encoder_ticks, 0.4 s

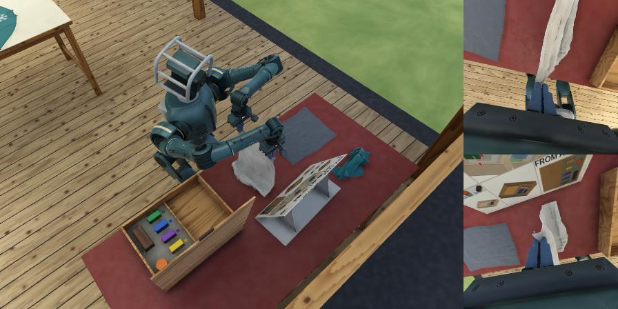R joints 121 14 -103 73 120 -94 -103, 494 -46 239, 0 1 -100, -35 -94 -1, 2. L joints 118 21 -82 114 -58 95 76, 295 23 236, 0 0 -100, -34 -94 0, 2. Torso joints 288. Base. Camera 803 -847 1485, -31 48 -82, 86 50 -3
3420,2212,875,2880,3414,981,875,2,3394,2284,1118,3340,1383,3132,2917,2,288,0,0,2048

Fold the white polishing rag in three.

3392,2161,854,2843,3408,1019,879,0,3360,2345,1093,3391,1343,3120,2892,0,287,0,0,2048
